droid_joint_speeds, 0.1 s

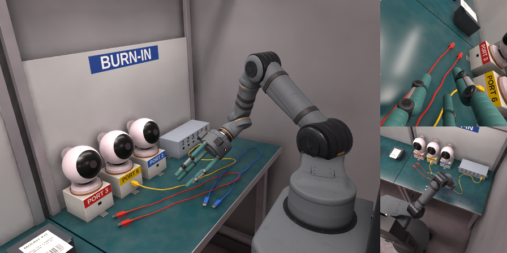R joints 79 -52 49 112 -84 -75 132, 500 -77 78, 34 80 -50, 18 46 87, 44. Torso joints 694. Base. Camera -14 594 593, 54 -76 -36, -83 -56 -5

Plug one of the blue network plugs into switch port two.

[-0.26, 0.35, 0.20, -0.58, -0.62, -0.54, 0.43, 0.66, 0.000, 0.000, 0.000, 0.00]
